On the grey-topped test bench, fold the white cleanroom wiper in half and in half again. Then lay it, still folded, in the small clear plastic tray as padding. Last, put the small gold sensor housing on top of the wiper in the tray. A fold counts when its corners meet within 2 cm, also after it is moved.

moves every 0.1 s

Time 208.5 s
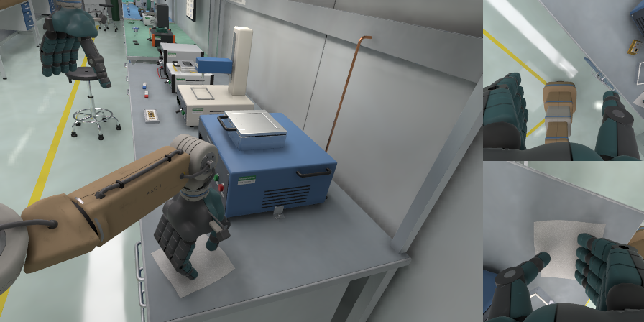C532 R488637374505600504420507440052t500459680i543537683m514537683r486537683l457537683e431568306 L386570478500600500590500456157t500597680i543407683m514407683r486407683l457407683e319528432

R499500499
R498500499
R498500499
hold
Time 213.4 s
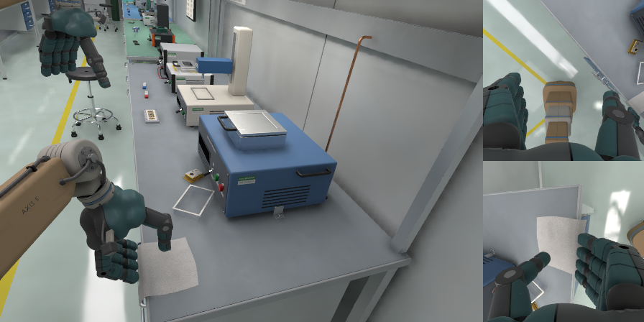C532 R459632366540590514414543471053t500459680i543538684m514538684r486538684l457538684e416571275 L385570477500600500590500456157t500597680i543407683m514407683r486407683l457407683e319528432

R479499493506500484500
R480506494506500482500
R482515494506500481500
R484523493507501480500
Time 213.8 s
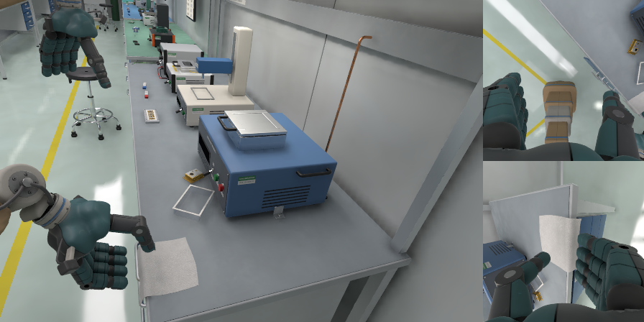C532 R452634364562576522428565476053t500459680i543538684m514538684r486538684l457538684e388588270 L386570477500600500590500456157t500597680i543407683m514407683r486407683l457407683e319528432

R488530494507501479500
R495530498505500483500
R505521503502499491500
R514509505501499497500
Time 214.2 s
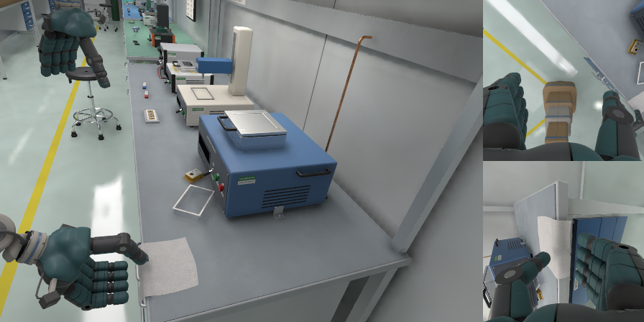C532 R451645363577558526445582482053t500459680i543538684m514538684r486538684l457538684e360597273 L385570478500600500590500456157t500597680i543407683m514407683r486407683l457407683e320527432

R518501506
R514494505500500500500
R505487502 L496498499
R499483500
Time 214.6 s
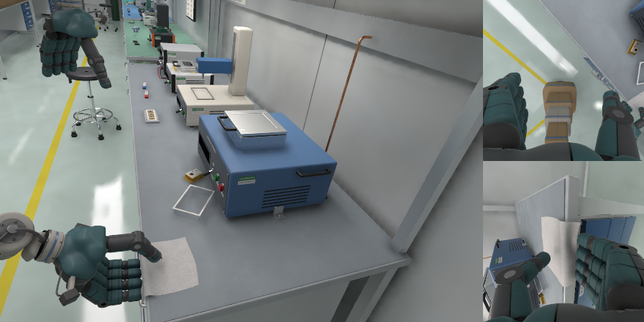C532 R457644365578557526446582482053t500459680i543538684m514538684r486538684l457538684e368596274 L386570477500600500590500456157t500597680i543407683m514407683r486407683l457407683e320527432

R498483500
R500487500
L498499498
R499497500
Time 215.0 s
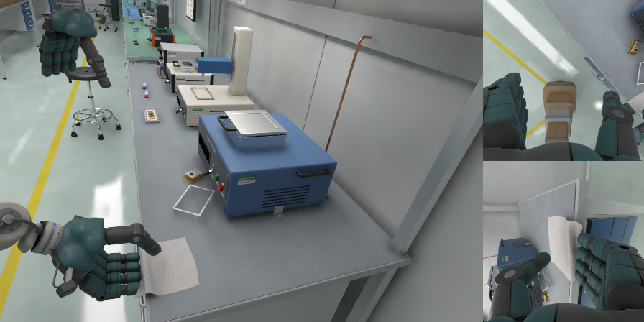C532 R457639365577557526446582482053t500459680i543538684m514538684r486538684l457538684e370595272 L386570478500600500590500456157t500597680i543407683m514407683r486407683l457407683e319527432

hold
hold
hold
R498499499t500505500i500494500m500494500r500494500l500494500
hold
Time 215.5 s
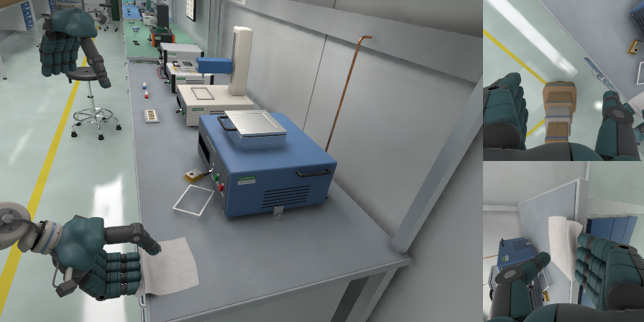C532 R457639365578557526446582482051t500459680i543537684m514537684r486537684l457537684e370595273 L386570478500600500590500456157t500597680i543407683m514407683r486407683l457407683e320527432

R498499499
R497499499t500505500i500494500m500494500r500494500l500494500
R497500499t500505500i500495500m500495500r500495500l500495500
R497499499t500505500i500494500m500494500r500494500l500494500
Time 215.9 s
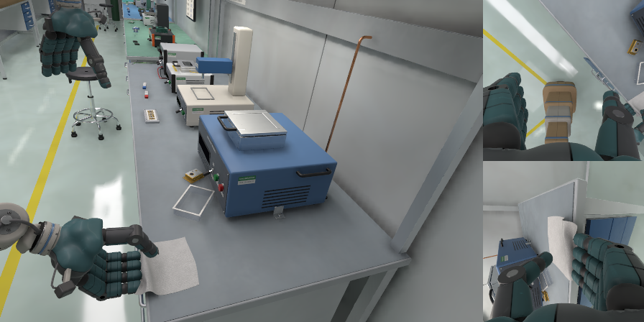C532 R456639365578557526446582482039t500465680i543529684m514529684r486529684l457529684e369596273 L386570478500600500590500456157t500597680i543407683m514407683r486407683l457407683e320527432

R497499499t500505500i500494500m500494500r500494500l500494500
Rt500505500i500495500m500495500r500495500l500495500
R498499499t500505500i500495500m500495500r500495500l500495500
R497499499t500505500i500495500m500495500r500495500l500495500
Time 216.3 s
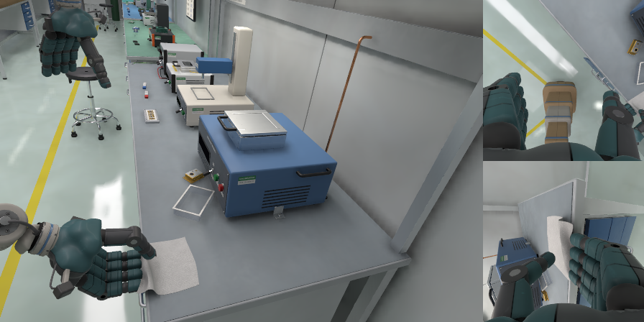C532 R456640365578557526446582482027t500470680i543523684m514523684r486523684l457523684e368596273 L386570478500600500590500456157t500597680i543407683m514407683r486407683l457407683e320527432

R497499499t500505500i500495500m500495500r500495500l500495500
R497499499t500505500i500495500m500495500r500495500l500495500
Rt500504500i500495500m500495500r500495500l500495500
R497499499t500504500i500495500m500495500r500495500l500495500
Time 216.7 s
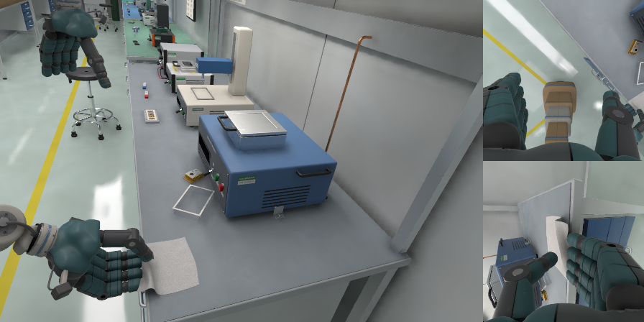C532 R455640365578557526446582482017t500475680i543517684m514517684r486517684l457517684e367596273 L386570478500600500590500456157t500597680i543407683m514407683r486407683l457407683e320527432

Rt500504500i500495500m500495500r500495500l500495500
R497499499t500504500i500495500m500495500r500495500l500495500
Rt500504500i500495500m500495500r500495500l500495500
R497499500t500504500i500495500m500495500r500495500l500495500
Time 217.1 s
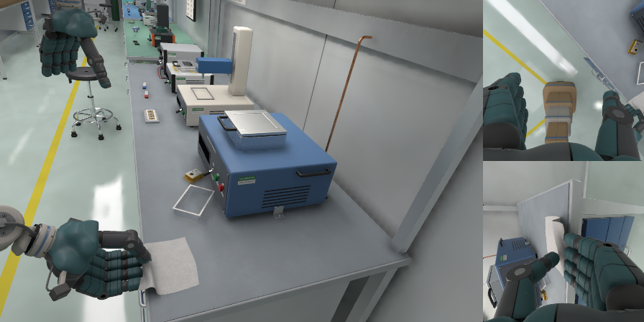C532 R454640365578557526446582482007t500479680i543511684m514511684r486511684l457511684e366596272 L386570478500600500590500456157t500597680i543407683m514407683r486407683l457407683e320527432

R497499500t500504500i500495500m500495500r500495500l500495500
R497499499t500504500i500495500m500495500r500495500l500495500
R498499499t500504501i500495500m500495500r500495500l500495500
R498499499t500504501
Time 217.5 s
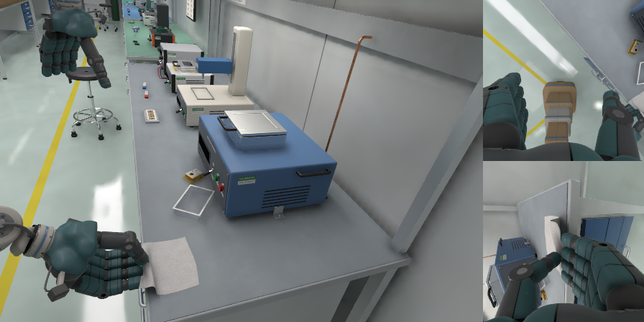C532 R454641364578557526446582482000t500482680i543505684m514505684r486505684l457505684e365596273 L386570478500600500590500456157t500597680i543407683m514407683r486407683l457407683e320527432

Rt500505500
Rt500506500
Rt500506500
Rt500506500
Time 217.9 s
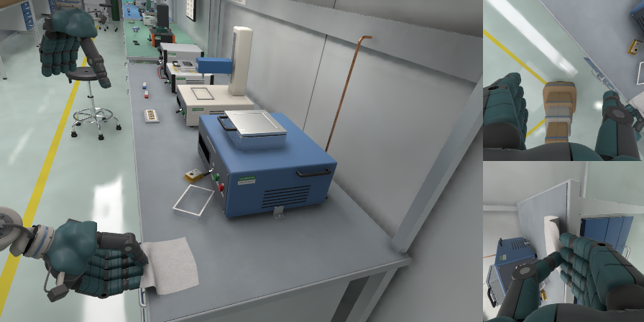C532 R453641364578557526446582482000t500486681i543504684m514504684r486504684l457504684e364596273 L386570478500600500590500456157t500597680i543407683m514407683r486407683l457407683e320527432

Rt500507499
Rt500506498i500498499m500498499r500498499l500498499
Rt500513493i500494497m500494497r500494497l500494497
Rt500519490i500491496m500491496r500491496l500491496
Rt500521489i500491496m500491496r500491496l500491496
hold
R498498500t500519490i500492496l500492496
R496499499t500507495i500503499m500503499r500503499l500503499
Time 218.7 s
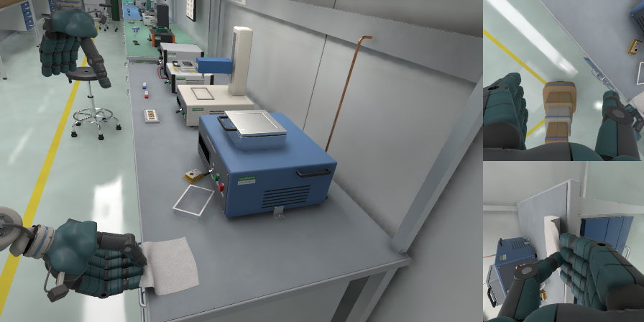C532 R453641364578557526446582482000t500489680i543504684m514504684r486504684l457504684e364596273 L386570478500600500590500456157t500597680i543407683m514407683r486407683l457407683e320527432

R493500498t500484500i500520501m500522501r500522501l500520501
R493503497t500468500i500538501m500536500r500536500l500538501
R494506498t500468501i500531500l500531500
R496508498i500519499m500519499r500519499l500519499
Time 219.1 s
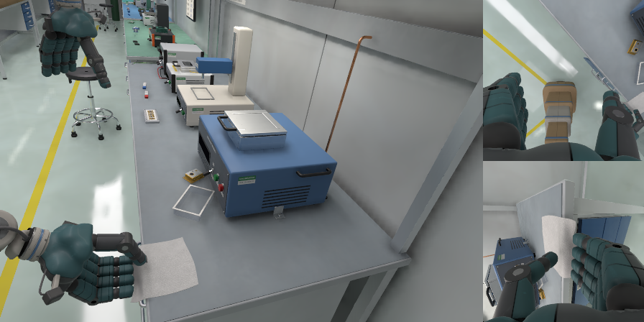C532 R451643364578557526446582482038t500470681i543533685m514533685r486533685l457533685e361597273 L385570478500600500590500456157t500597680i543407683m514407683r486407683l457407683e320527432

R497510499t500485500i500509499m500509499r500509499l500509499
R498511499
R498510499
hold
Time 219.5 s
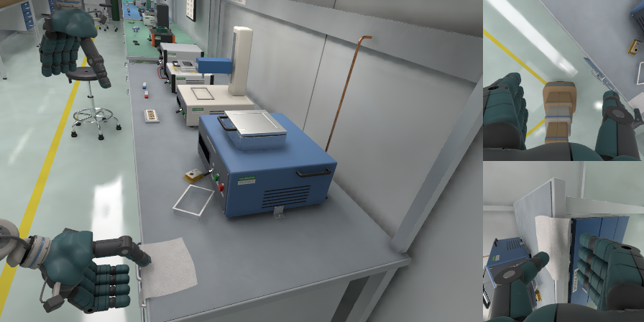C532 R451648364578557526446582482060t500456681i543542684m514542684r486542684l457542684e358597274 L386570478500600500590500456157t500597680i543407683m514407683r486407683l457407683e320527432

R499500500
hold
hold
hold
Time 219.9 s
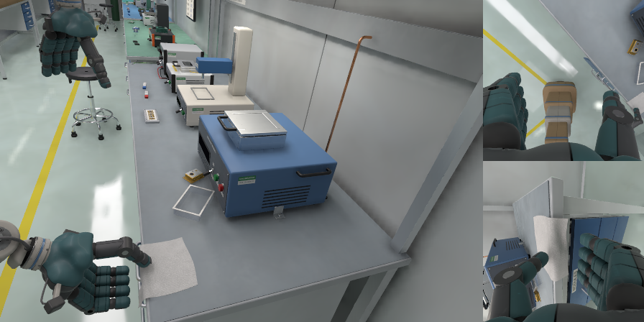C532 R451648364578557526446582482061t500455681i543542684m514542684r486542684l457542684e358597274 L386570478500600500590500456157t500597680i543407683m514407683r486407683l457407683e320527432

R498498499
hold
hold
hold
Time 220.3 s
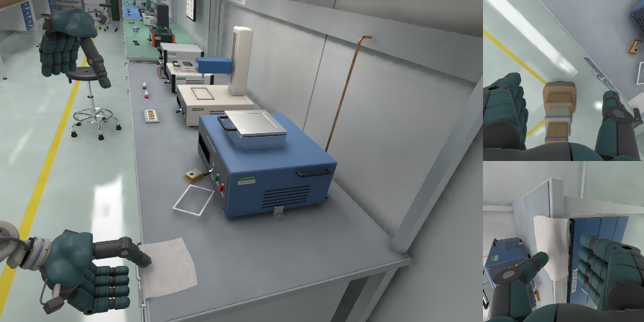C532 R451648363578557526446582482061t500455681i543542684m514542684r486542684l457542684e358597274 L386570478500600500590500456157t500597680i543407683m514407683r486407683l457407683e320527432

hold
hold
hold
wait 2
R499500499502500492500
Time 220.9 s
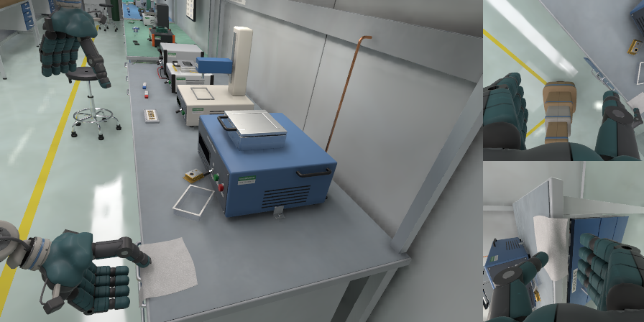C532 R451648364578557526446582482061t500455681i543542684m514542684r486542684l457542684e358597274 L386570478500600500590500456157t500597680i543407683m514407683r486407683l457407683e320527432

R499502498505500485500
R498503498506500482500
R499502500506500483500
R504502503504500487500
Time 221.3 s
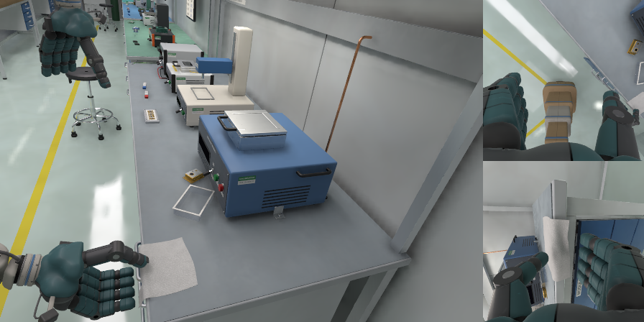C532 R451649363589536530466593489061t500455681i543542684m514542684r486542684l457542684e349599278 L385570478500600500590500456157t500597680i543407683m514407683r486407683l457407683e320527432

R511500505503500492500
R516498506502500495500
R515497505501500497500
R509494503500500498500
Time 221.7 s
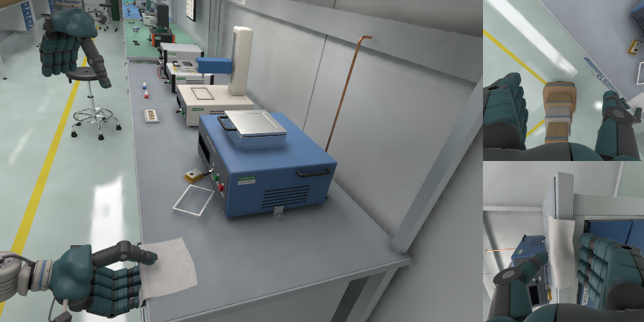C532 R457649366591526531475596492061t500455681i543542684m514542684r486542684l457542684e354600281 L386570478500600500590500456157t500597680i543407683m514407683r486407683l457407683e320527432

R503491500500500499500
R497489499
R494491498 L497498499
R492493497
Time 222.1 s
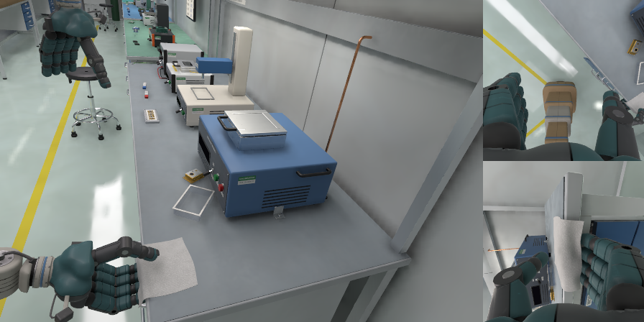C532 R457646366592526531476597492061t500455681i543542684m514542684r486542684l457542684e354600280 L386570478500600500590500456157t500597680i543407683m514407683r486407683l457407683e320527432

R492493497
R492491498500500500500
R493489498500500501500
R494488498499500502500
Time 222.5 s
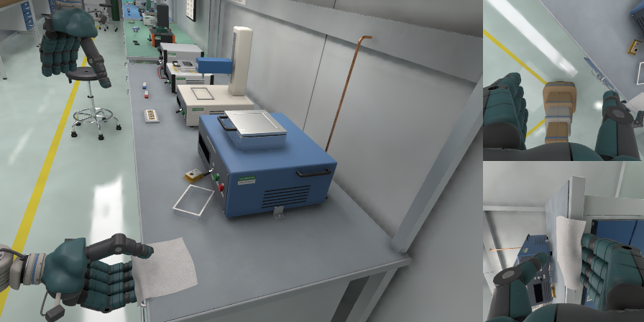C532 R455643365591527531475596491061t500455681i543542684m514542684r486542684l457542684e350599278 L386570478500600500590500456157t500597680i543407683m514407683r486407683l457407683e320527432

R495487498499500503500
R497486499499500503500
R498486499499500503500
R498491500
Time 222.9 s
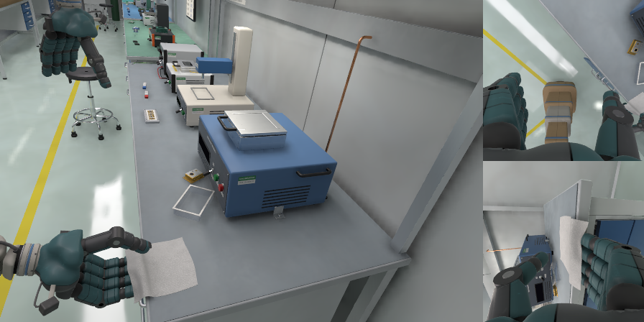C532 R453638364590532530470595490061t500455681i543542684m514542684r486542684l457542684e350598276 L386570478500600500590500456157t500597680i543407683m514407683r486407683l457407683e320527432

R498496500
R499498499500500500500
R499498499
hold
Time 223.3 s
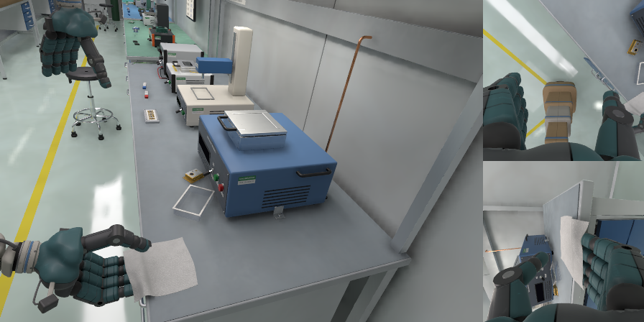C532 R453637364590532530469595489061t500455681i543542684m514542684r486542684l457542684e350598275 L386570478500600500590500456157t500597680i543407683m514407683r486407683l457407683e320527432

Rt500502500i500498500m500498500r500498500l500498500
R498499500t500505500i500495500m500495500r500495500l500495500
Ri500495500m500495500r500495500l500495500
R498500499500500501500t500505500i500495500m500495500r500495500l500495500
R498500499t500505500i500495500m500495500r500495500l500495500
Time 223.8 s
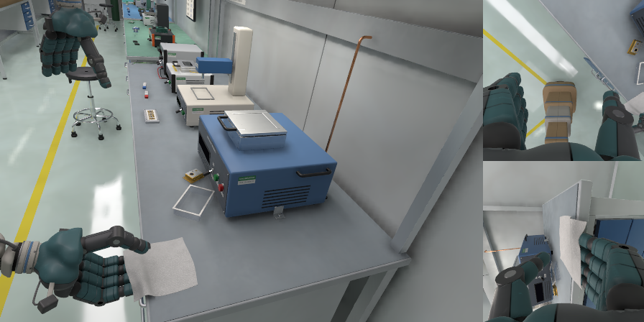C532 R453638364589533530468594489052t500459681i543537684m514537684r486537684l457537684e350598275 L386570478500600500590500456157t500597680i543407683m514407683r486407683l457407683e320527432

R498500499t500505500i500495500m500495500r500495500l500495500
Rt500506500i500495500m500495500r500495500l500495500
R498500499t500506500i500495500m500495500r500495500l500495500
R497500499500500501500t500506500i500495500m500495500r500495500l500495500
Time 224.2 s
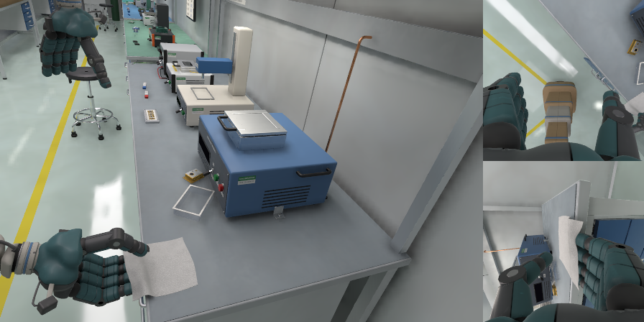C532 R453639364589534530468594489041t500465681i543531684m514531684r486531684l457531684e350598275 L386570478500600500590500456157t500597680i543407683m514407683r486407683l457407683e320527432

Rt500506500i500495500m500495500r500495500l500495500
R498499500499500501500t500506500i500495500m500495500r500495500l500495500
R498500499t500506500i500495500m500495500r500495500l500495500
R498500499t500506500i500495500m500495500r500495500l500495500
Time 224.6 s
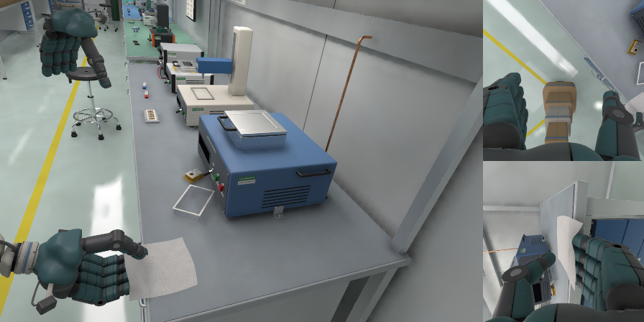C532 R452639364589535530467594488029t500471681i543525684m514525684r486525684l457525684e350598275 L386570478500600500590500456157t500597680i543407683m514407683r486407683l457407683e320527432

R498500499t500506500i500495500m500495500r500495500l500495500
R498499500500500501500t500506500i500495500m500495500r500495500l500495500
R498500500t500506500i500495500m500495500r500495500l500495500
R498500499t500506500i500495500m500495500r500495500l500495500
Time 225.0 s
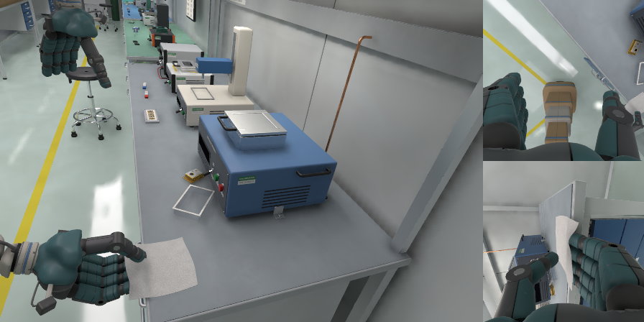C532 R452640364588536530466593488017t500477681i543519684m514519684r486519684l457519684e350598275 L386570478500600500590500456157t500597680i543407683m514407683r486407683l457407683e320527432

Rt500506500i500495500m500495500r500495500l500495500
R497500499500500501500t500506500i500495500m500495500r500495500l500495500
Rt500506500i500495500m500495500r500495500l500495500
R498500499t500506500i500495500m500495500r500495500l500495500
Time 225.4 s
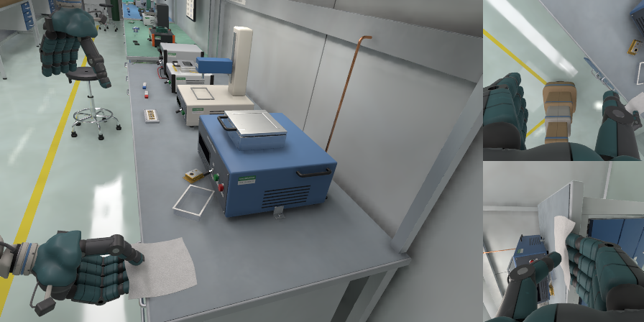C532 R451641364588537530465593488005t500483681i543514684m514514684r486514684l457514684e349598275 L386570478500600500590500456157t500597680i543407683m514407683r486407683l457407683e320527432

R498500499t500506500i500495500m500495500r500495500l500495500
R498500499499500501500t500506500i500495500m500495500r500495500l500495500
Rt500506500i500495500m500495500r500495500l500495500
R498499500t500506500i500495500m500495500r500495500l500495500
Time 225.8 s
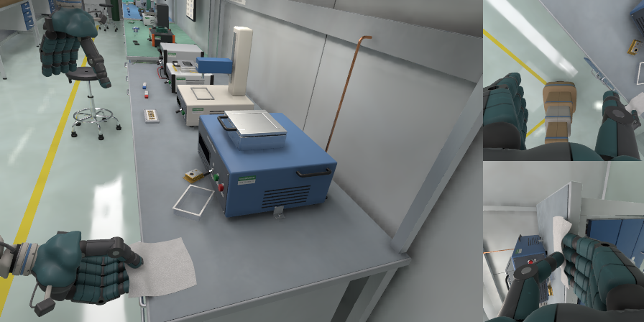C532 R451641363588538529464592487000t500488681i543509684m514509684r486509684l457509684e349598275 L386570478500600500590500456157t500597680i543407683m514407683r486407683l457407683e320527432

R498500500t500506500i500494500m500494500r500494500l500494500
R498500499500500501500t500509496i500496498m500496498r500496498l500496498
R498499499t500517492i500492496m500492496r500492496l500492496
Rt500524488i500489495m500489495r500489495l500489495
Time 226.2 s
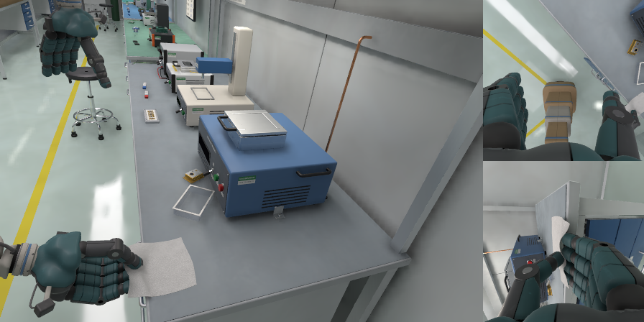C532 R451642363587539529463592487000t500489681i543507684m514507684r486507684l457507684e349598275 L386570478500600500590500456157t500597680i543407683m514407683r486407683l457407683e320527432

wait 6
R499499500
hold
R499498500
hold
hold
R502494500498500505500
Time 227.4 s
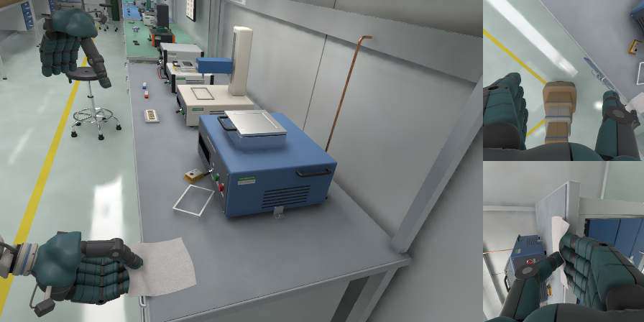C532 R451642364587539529463592487000t500489682i543507684m514507684r486507684l457507684e349598275 L386570478500600500590500456157t500597680i543407683m514407683r486407683l457407683e320527432

R505489501496500511500
R506487503495499515500
R505488503495499515500
R505488503495499515500
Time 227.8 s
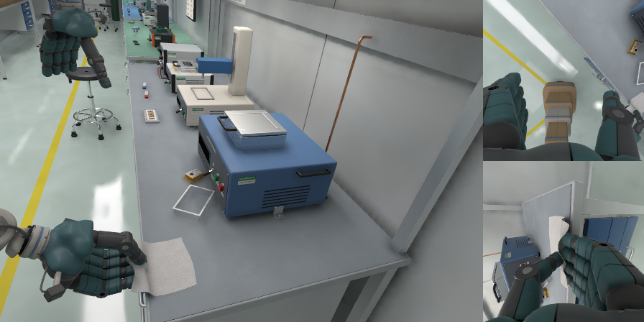C532 R453638364578556527447583481000t500489682i543507684m514507684r486507684l457507684e365596272 L386570478500600500590500456157t500597680i543407683m514407683r486407683l457407683e320527432

R506488503495499515500
R507488503495499515500
R508489503494499515500
R508490503494499515500
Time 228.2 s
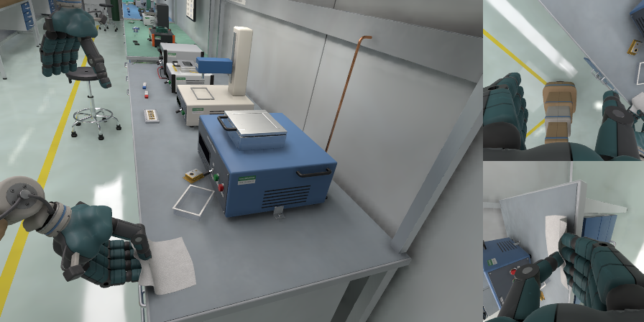C532 R456635366563574523430567474000t500489682i543507684m514507684r486507684l457507684e391587270 L386570478500600500590500456157t500597680i543407683m514407683r486407683l457407683e320527432

R509490503494500516500
R510491503494500516500
R510491503494499515500
R510492503494499515500
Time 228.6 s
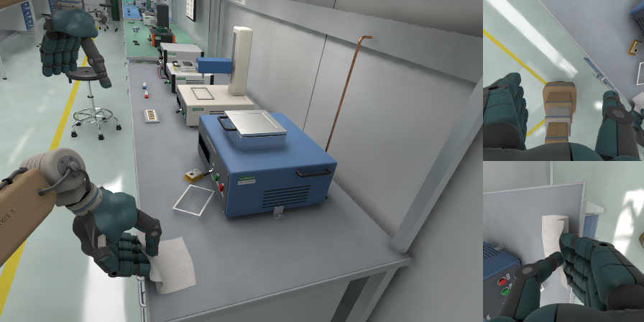C532 R460632367544588517418547468000t500489682i543507684m514507684r486507684l457507684e414573275 L386570478500600500590500456157t500597680i543407683m514407683r486407683l457407683e319527432

R511492503494499516500
R515492504492499520500
R519493506491499523500
R521496508491499524500
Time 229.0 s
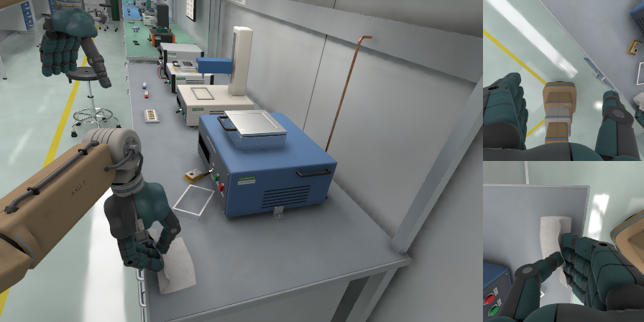C532 R466630369517598506409518463000t500489682i543507684m514507684r486507684l457507684e427564286 L386570478500600500590500456157t500597680i543407683m514407683r486407683l457407683e319527432

R521501508491498523500
R516504507492498518500
R511505505494498513500
R508507502495499509500
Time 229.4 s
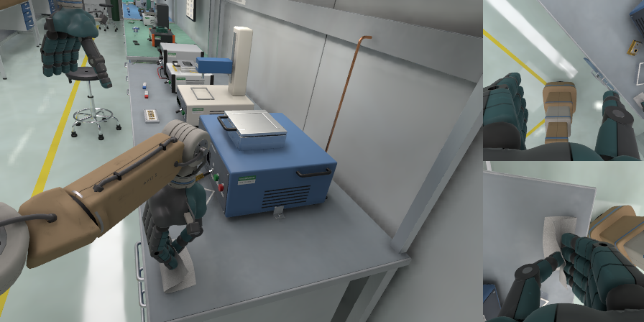C532 R474632373488599495410487459000t500488682i543507684m514507684r486507684l457507684e432567308 L386570478500600500590500456157t500597680i543407683m514407683r486407683l457407683e319528432

R506508501496500506500
R505509501497500505500
R505508501497500505500
R502505501498500503500
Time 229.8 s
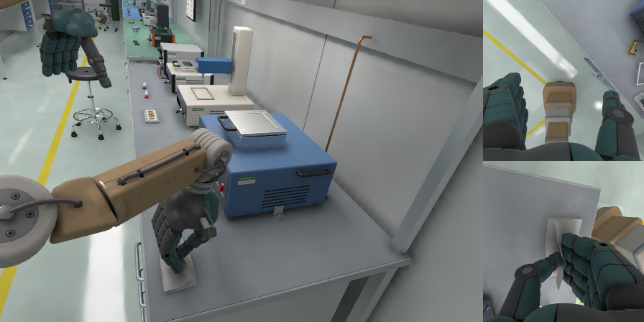C532 R477636374477597490412475460000t500488682i543507684m514507684r486507684l457507684e433568320 L386570478500600500590500456157t500597680i543407683m514407683r486407683l457407683e319528432

hold
hold
hold
hold
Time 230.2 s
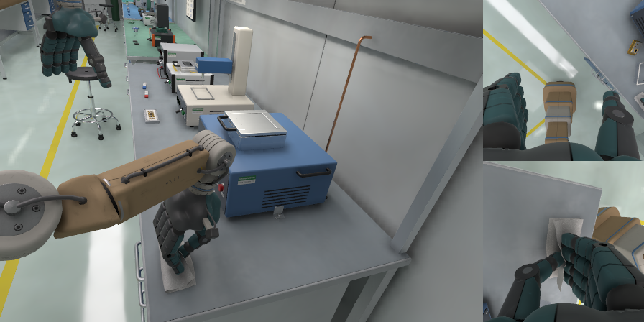C532 R477637374477597489412474460000t500488682i543507684m514507684r486507684l457507684e433568321 L386570478500600500590500456157t500597680i543407683m514407683r486407683l457407683e319528432

hold
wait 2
Rt500520490i500492496m500492496r500492496l500492496
R499498500t500503496i500506499m500506500r500506500l500506499
R500498500t500485499i500515499m500518500r500518500l500515499
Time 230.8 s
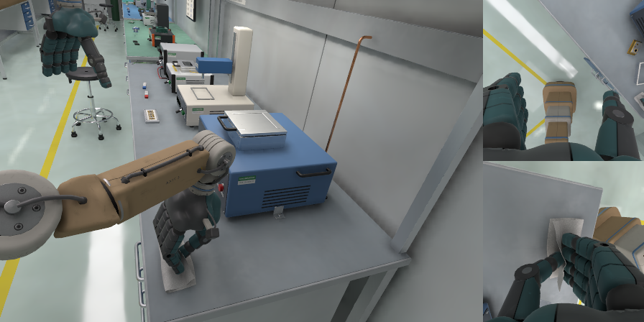C532 R477637374477597489412474460000t500489680i543509684m514509684r486509684l457509684e433568322 L386570478500600500590500456157t500597680i543407683m514407683r486407683l457407683e319528432

R500497500t500477499i500522499m500528501r500528501l500522499
R500497500t500477500m500521499r500521499
R501497500t500480500i500515500m500515500r500515500l500515500
R501498500
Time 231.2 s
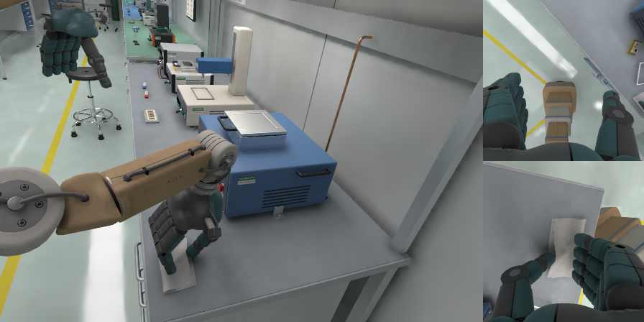C532 R478637374477597489412474460040t500467680i543532684m514532684r486532684l457532684e433567323 L386570478500600500590500456157t500597680i543407683m514407683r486407683l457407683e319528432

R501498501
R501498501t500496500i500502500m500502500r500502500
R502497500
R502497500
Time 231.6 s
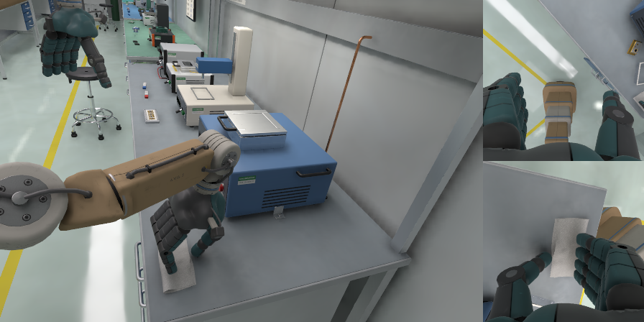C532 R480637375477597489412474460047t500462680i543535684m514535684r486535684l457535684e433567325 L386570478500600500590500456157t500597680i543407683m514407683r486407683l457407683e319528432

R502497500
R502495501
R503492501
R504486501
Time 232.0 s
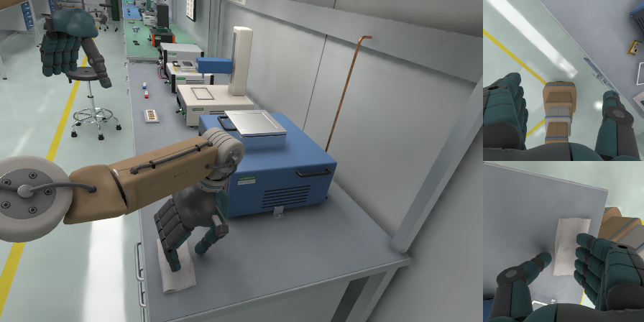C532 R482635376477597489412474460048t500462680i543535684m514535684r486535684l457535684e434566327 L386570478500600500590500456157t500597680i543407683m514407683r486407683l457407683e319528432

R504482501
R503482501500503499500
R500485500500507499500
R498489499499516497500
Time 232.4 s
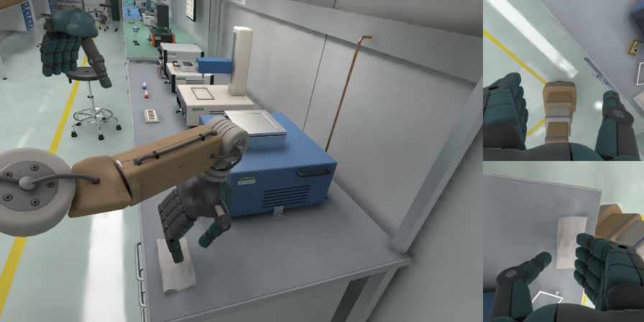C532 R483629377477597491409475467048t500462680i543535684m514535684r486535684l457535684e435563327 L386570478500600500590500456157t500597680i543407683m514407683r486407683l457407683e319528432

R497491498498524496500
R496492497498530495500
R496491497499532494500
R495492498499533494500
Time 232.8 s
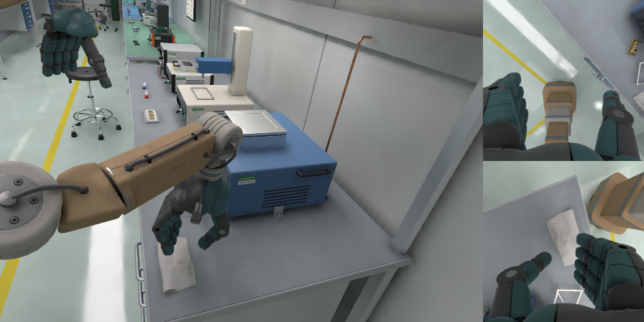C532 R482627376482598497402483510048t500462680i543535684m514535684r486535684l457535684e436563318 L386570478500600500590500456157t500597680i543407683m514407683r486407683l457407683e319528432

R495491498498534495500 L496498497
R495491498498534495500
R495491498498533494500
R495492498498533494500
